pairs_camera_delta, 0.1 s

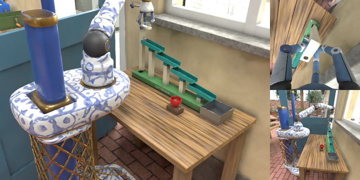R 65 -392 1656, -2 87 49, 77 -30 57, 17, tips 0 -29 146, 7 8 142, -6 8 142. Base. Camera 800, 1 -88 -48

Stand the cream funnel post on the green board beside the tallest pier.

position x=+0 y=+0 z=-1 grip=-4 thumb thumb_x=+0 thumb_y=+39 thumb_z=-24 index index_x=-4 index_y=-25 index_z=-10 middle middle_x=+6 middle_y=-26 middle_z=-12 | base forward=+0 left=+0 turn_left=+0.0
